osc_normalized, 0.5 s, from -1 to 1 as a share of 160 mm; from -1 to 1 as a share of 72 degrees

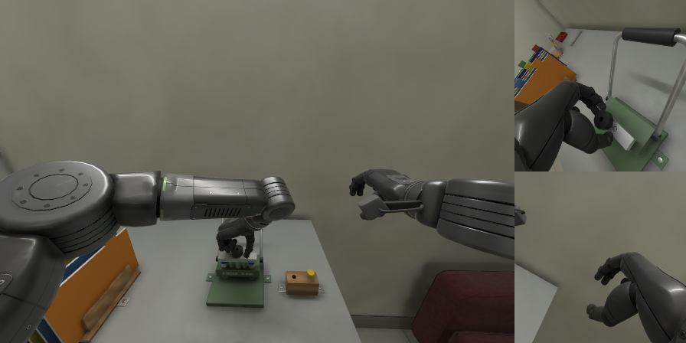R 541 -234 273, 56 -2 -83, 83 -2 56, 42, tips 15 18 124, 24 76 125, 6 75 125, -10 40 66, -21 39 60. L 553 64 114, 0 1 -100, -41 -91 -1, 38, tips 14 -20 125, 23 -73 125, 6 -73 125, -10 -40 66, -22 -39 59. Base. Camera 187 0 487, 93 2 -36, 2 -100 -1

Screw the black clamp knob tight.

[0.000, 0.000, 0.000, 0.000, 0.000, 0.000, 0.12, 0.000, 0.000, 0.000, 0.000, 0.000, 0.000, 0.000, 0.000, 0.000, 0.000, 0.000, 0.000, 0.000, 0.000, 0.000, 0.005, 0.003, -0.008, 0.011, -0.005, 0.695, 0.42, 0.006, -0.037, 0.000, 0.000, 0.025, 0.006, 0.003, 0.024, 0.007, 0.000, 0.000, 0.000, 0.000, 0.000, 0.000, 0.000, 0.000, 0.000]
